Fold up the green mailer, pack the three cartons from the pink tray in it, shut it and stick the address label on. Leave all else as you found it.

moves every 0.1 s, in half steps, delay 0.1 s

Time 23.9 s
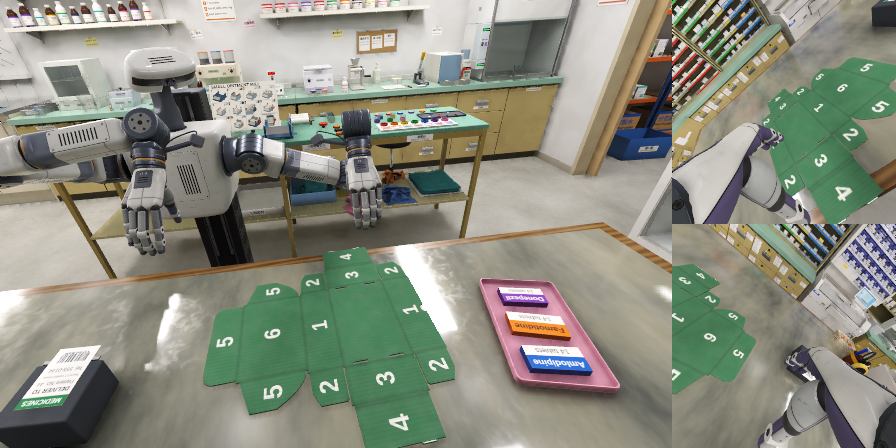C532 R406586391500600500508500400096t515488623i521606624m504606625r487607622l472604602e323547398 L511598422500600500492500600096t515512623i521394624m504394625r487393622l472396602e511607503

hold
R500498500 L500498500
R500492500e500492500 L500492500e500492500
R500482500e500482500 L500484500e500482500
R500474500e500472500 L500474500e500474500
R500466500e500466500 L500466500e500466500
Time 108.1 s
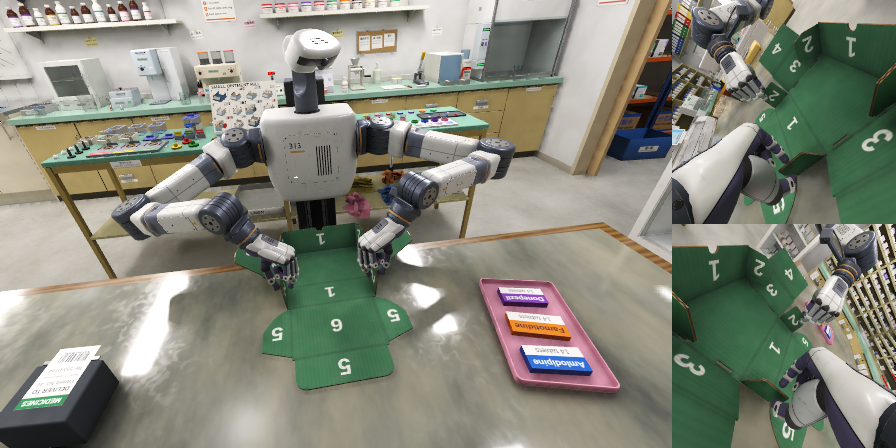C532 R464626388504597476599499511010t515529624i516564625m507543574r490540566l478540559e367597428 L520626396503597476598501518007t515469624i515438625m506457573r490460566l479461559e608580458

Rt500504500i500497500 L500500500t500498501i500503501m500500501
Rt500506500 Lt500496500l500501501
Rt500506500i500496500 Lt500495500i501507500
Rt500505500i500496500 Lt500495500i501507500r500500499
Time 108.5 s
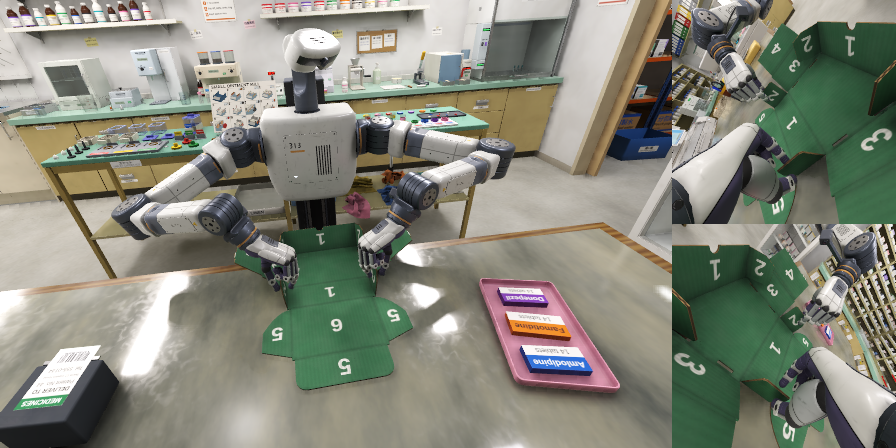C532 R464626388504597476599499511005t515532624i516562625m507543574r490540566l478540559e367597428 L520626396503597476598501518004t515468624i516440626m506457575r490460567l478461560e608580458

Rt500504500i500496500 Lt500496500i501507500
Rt500505500i500496500 Lt500496500i501507499
Rt500505500i501496500 Lt499495500
Rt500505500i501496500 Lt500497500i500502499
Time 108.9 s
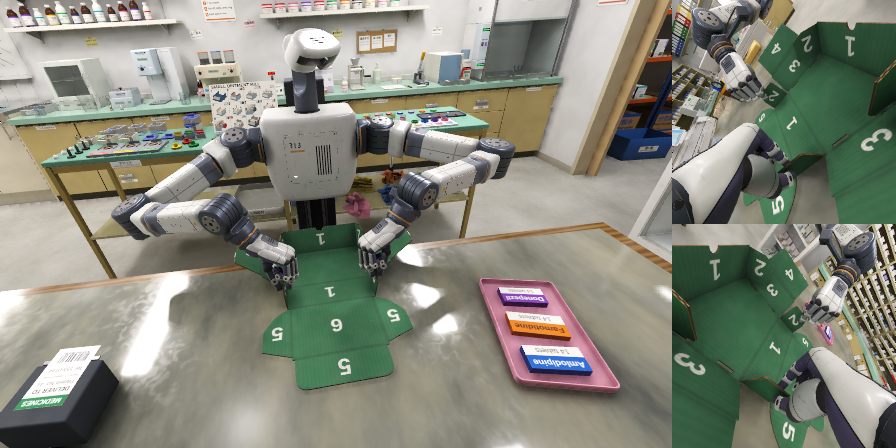C532 R464626388504597476599499511000t515537625i516558625m507543574r490540566l478540559e367597428 L520626396503597476598501518000t515464625i517447626m506457575r490460566l478461560e608580458

Rt500505500i501496501 Lt500493497i501509497m500500499l501499499
Rt500501500i500496500 Lt502486494i503517493m500500497r500500497l501500497
Rt500506498i500495498 Lt502480491i504523489
Rt501513495i502488494m500500498r500500498l501500498 Li503522490m500500497r500500497l501500497
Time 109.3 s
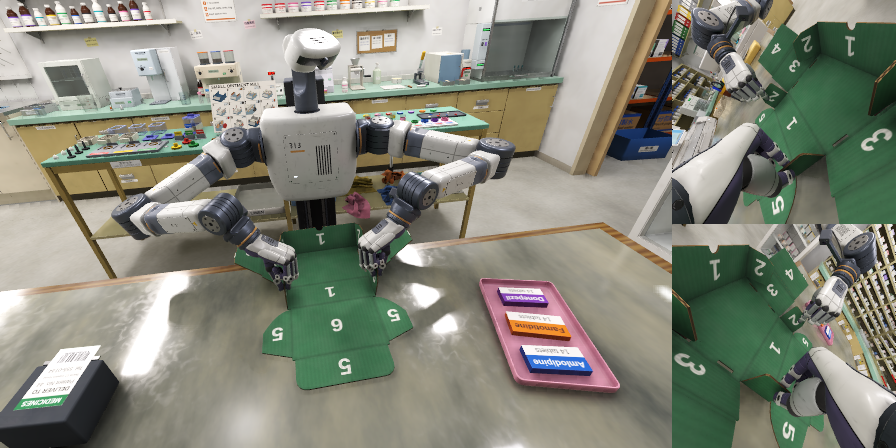C532 R464626388504597476599499511000t515540625i516555626m507543574r490540566l478540559e367597428 L520626396503597476598501518000t516462624i519449626m506457573r490460564l479461558e608580458

Rt502522491i503482491m500500497r500500497 Lm500500497r500500497l501500497
Rt503521491i504480491m500500497l501500497 Lm500500497
Rt502521491m500500497r500500497 Li503521490m500500497r500500497l500500498
R501500493i504480491m500500497r500500497l500500498 L500500492m500500497r500500497l500500498
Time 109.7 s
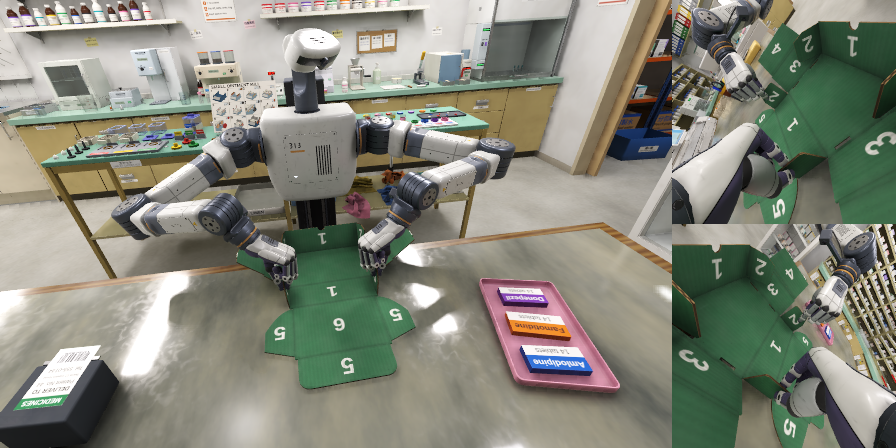C532 R464626388504597476599499511000t515542624i516554625m507543571r490540563l479540557e367597428 L520626396503597476598501518000t515462624i518449625m506457569r490460561l479461555e608580458

R501500482m500500497l500500498 L502500480
R503500462m500500497r500500497l500501498 L503500462500502500500t503480492m500500497r500499497l500499498
R506500448 L507500446
R510500429m500500497r500501497l500501498 L510500426
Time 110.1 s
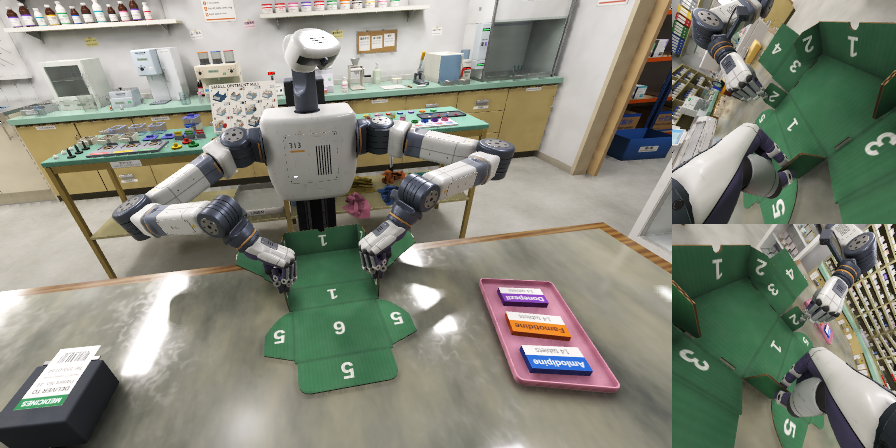C532 R464626383504597476599499511000t515542624i516554625m507543567r490540560l479540554e369597425 L520626391503597476598501518000t515462624i517450625m506457566r490460558l479460553e606581454

R509500418 L511500416i504520491m500499498r499499499l500499499
R509500412499502501500m500500497l500501498 L511500411500502500500e465498450
R511500413m500501498r499501499l500501498 L511500411
R511498413500502500500 L512500409499502499500m500499499r500498499l500499499
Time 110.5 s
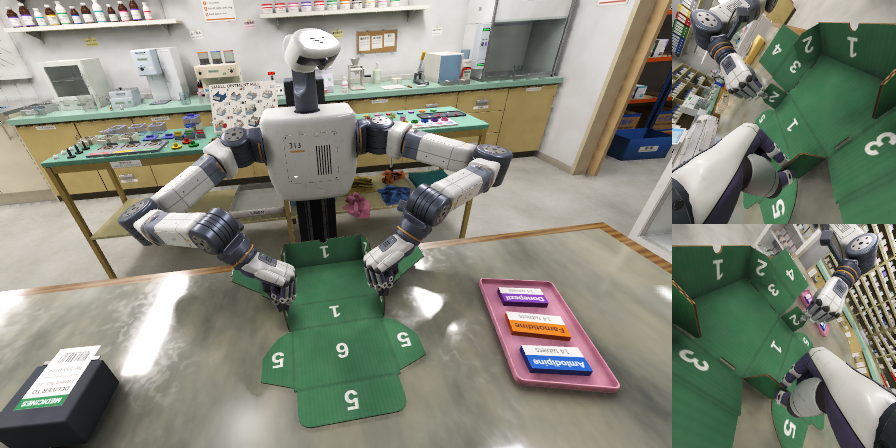C532 R466626367504597476599499510000t515542624i516554625m507544564r490541557l478541552e378597419 L522626375503597477599501517000t515462624i517450625m506456564r490459557l478459552e600581446

R509498412500502500500 L511500411
R509498412m500501499r500501499e554480466 L512500409
R511500413 L509500409
R511500413499502501500 L509500409499502499500
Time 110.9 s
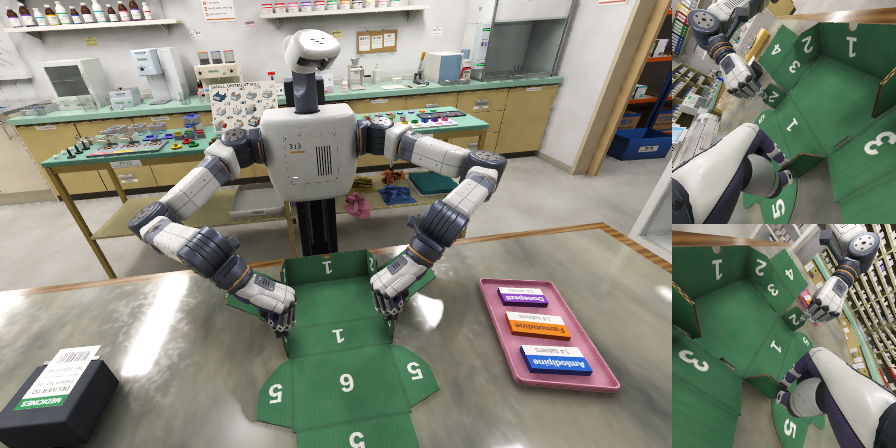C532 R468626352504597476600499509000t515542624i516554625m507545563r490542557l478542551e386596414 L524626360503597476599501516000t515462624i517450625m506455563r490457556l478458551e593582438

R511502413 L511500411
R510498421 L511500419
R507500435 L510500432
R505498455497502500500 L506500453
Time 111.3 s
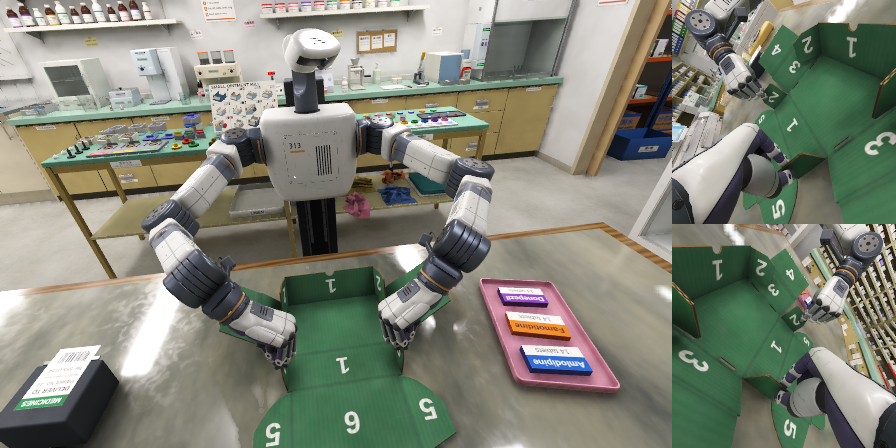C532 R470626334503597477600499509000t515542624i516554625m507545563r490542556l478542551e403591406 L526626340503597476599501515000t515462624i517450625m506455563r490457556l478458551e577583426

R502498472 L504500470t502485494i503515493
R501498487 L503498486t501495498i501505498
R500500494 Lt500501500i500499500
Lt500503500i500497500
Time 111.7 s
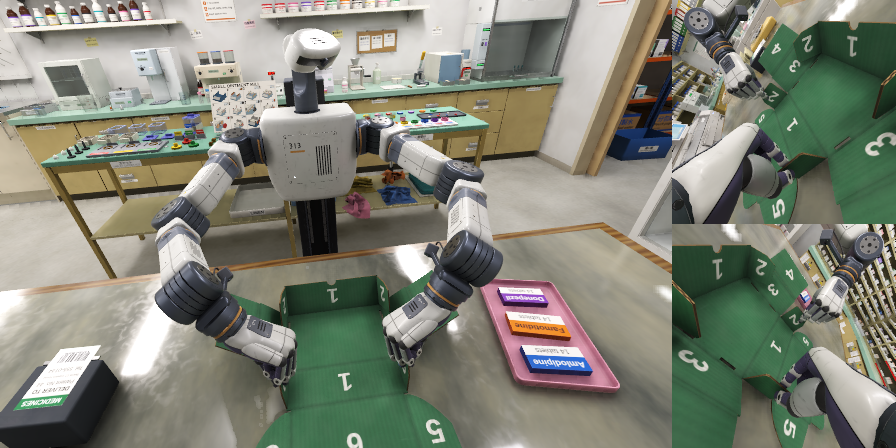C532 R470626329503597476600499508000t515542624i516554625m507545563r490542556l478542551e407589405 L526626335503597476599501515000t515462624i517449625m506455563r490457556l478458551e573582424

L500500500t500505500i499495500
Lt500511500i498485500m500500502r500502504l500502504
Lt500509500i498488500m500503505r500501503l500501503
Lt500503500i499492500m500501505r500502507l501502506
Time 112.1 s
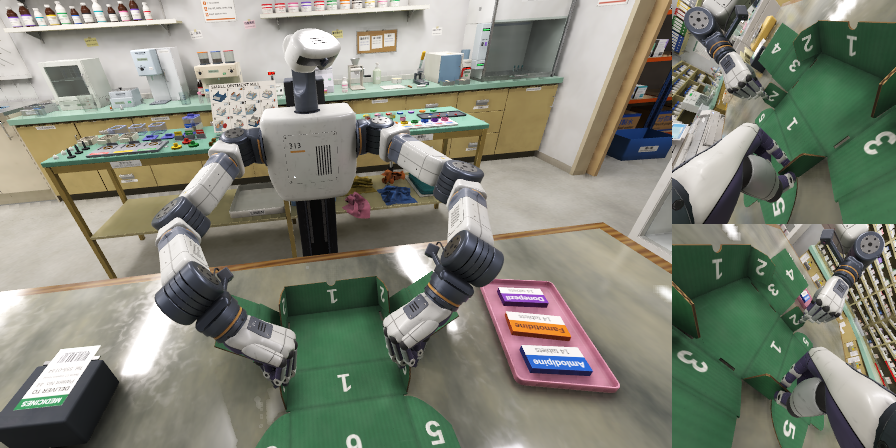C532 R470626328503597475600499508000t515542624i516554625m507545563r490542556l478542551e407589405 L527626335503597476599500515008t515470624i515440626m506455564r490458558l478459553e573582424

Li500499500m500501508r500500504
Lr500500504l500500503
L500496500t500501501i500499500m500500505r500500502l500500502
L500482500r500500502
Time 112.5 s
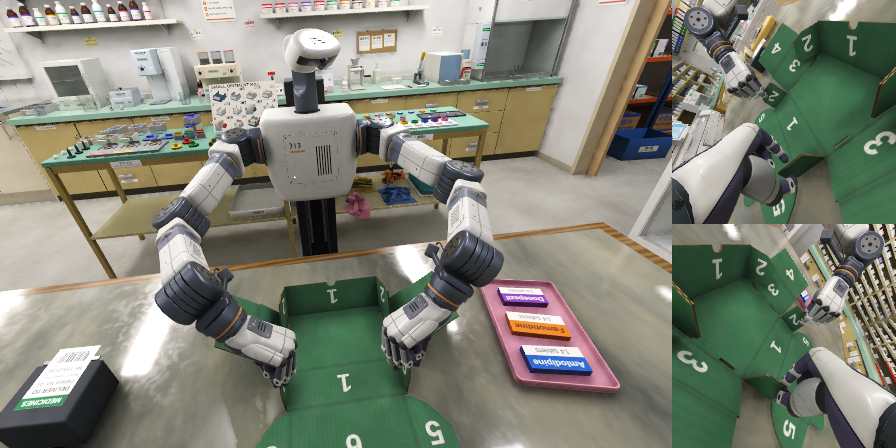C532 R470626328503597475600499508000t515542624i516554625m507545563r490542556l478542551e407589405 L526626335503597476599500515010t515471624i515435626m507457572r490459563l478460557e573582424

L499464501t500504500i500496500m500500502e503474497
L492452509500502500500r500500502l501500501
L483450520t500505500i500495500r500501501
L463468542499502501500r500501501
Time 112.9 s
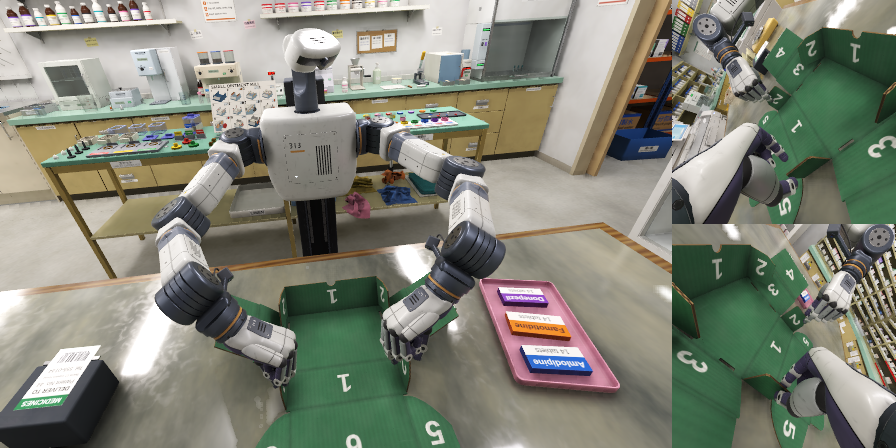C532 R470626328503597475600499508000t515542624i516554625m507545563r490542556l478542551e407589405 L525619336503597476599500514015t515475624i515432626m507457574r490459565l479461559e574577424

L443486562497502500500t500505500i500495500l500500501
L430500577496504499500
L427506579t500505500i500496500e530498518
L434514572499504499500t500503500e523500516
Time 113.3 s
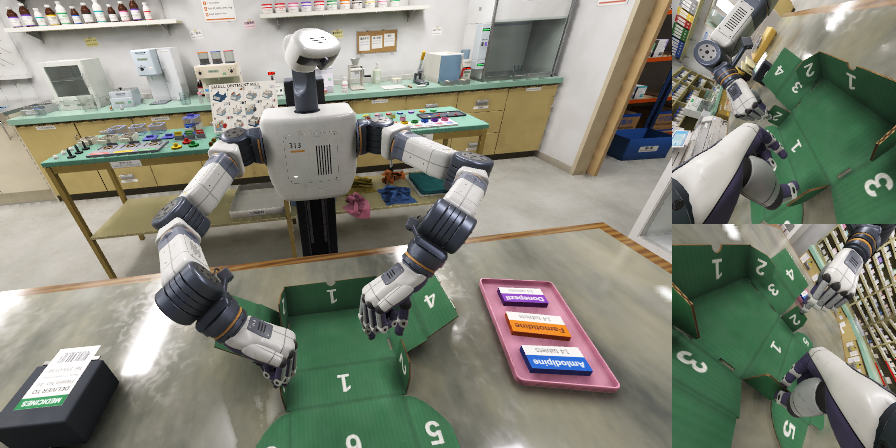C532 R470626328503597475600499508000t515542624i516554625m507545563r490542556l478542551e407590405 L515616348503596473599500513023t515480624i515427626m507457574r490460566l479461560e582578429

L448522558t500505500i499496500e513504510
L465530536i500497500e507510507
L481544520t500505500i500495500
L493548507
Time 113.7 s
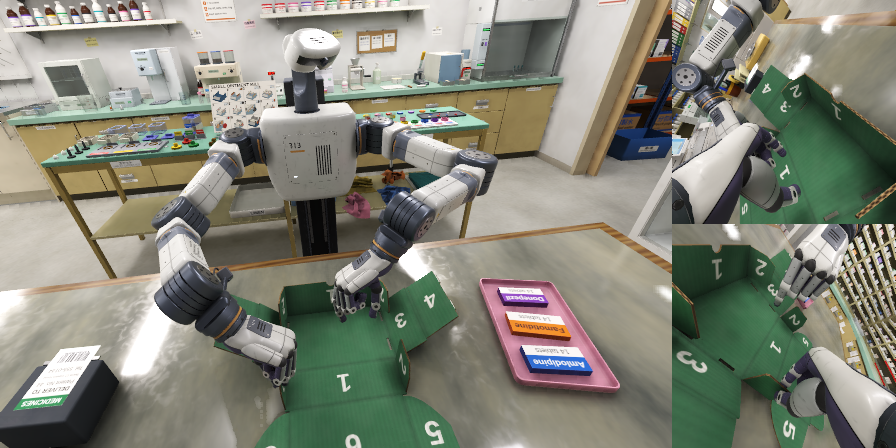C532 R470626328503597475600499508000t515542624i516554625m507545563r490542556l478542551e407589405 L505621358503596473599500512030t515484624i515422626m507457574r490460566l479461560e584579430

L497552503t500504500i500496500
L499546501
L500538500
L501522499
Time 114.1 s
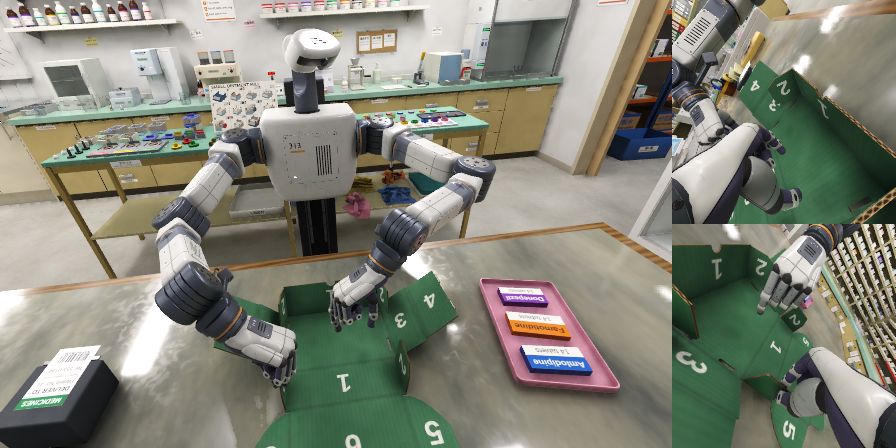C532 R470626328503597475600499508000t515542624i516554625m507545563r490542556l478542551e407589405 L505629359503596473599500511036t514488624i515418626m507457574r490460566l479461560e583583431

L500510500
hold
hold
hold
hold
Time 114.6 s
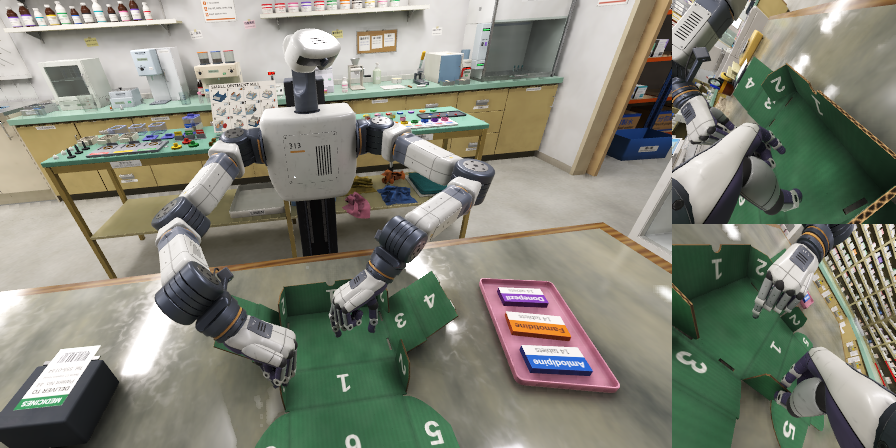C532 R470626328503597475600499508000t515542624i516554625m507545563r490542556l478542551e407589405 L505632359503596473599500511036t514489624i515418626m507457574r490460566l479461560e583585431

R500498500
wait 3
L500508500
L500518500
L501530501
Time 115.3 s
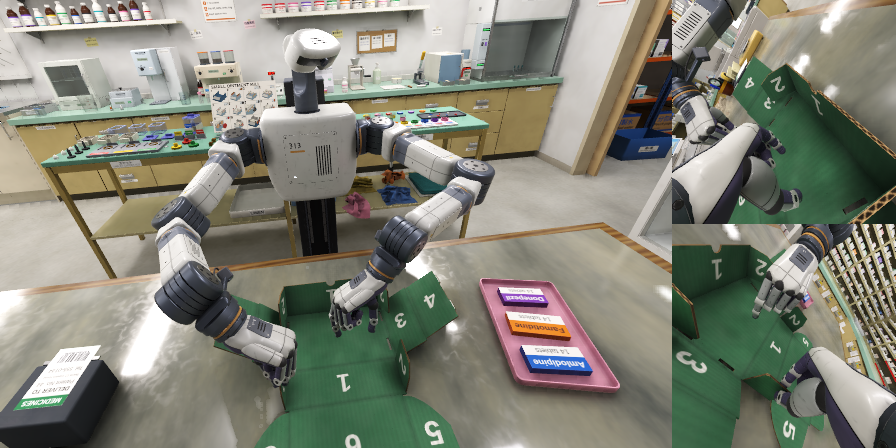C532 R470625328503597475600499508000t515542624i516554625m507545563r490542556l478542551e407589405 L505633359503596473599500511036t514489624i515418626m507457574r490460566l479461560e583585431

L503534500
L503532500
R500498500 L503530500e500508503
R502496504 L503532500t501499500e500508503
